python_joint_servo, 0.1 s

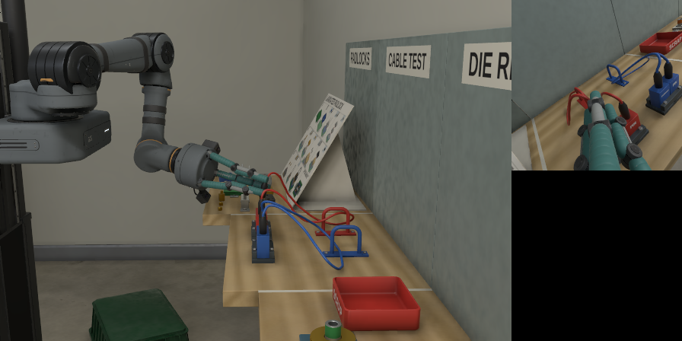R joints 53 -121 77 116 -118 96 143, 522 0 966, 89 -42 -17, -35 -87 34, 19. Torso joints 842. Camera 514 -1176 1252, 0 98 -21, 100 0 0
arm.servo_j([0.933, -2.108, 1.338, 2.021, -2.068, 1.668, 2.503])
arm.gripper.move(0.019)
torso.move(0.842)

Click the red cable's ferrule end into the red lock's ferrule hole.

arm.servo_j([0.910, -2.122, 1.507, 1.947, -2.128, 1.847, 2.599])
arm.gripper.move(0.000)
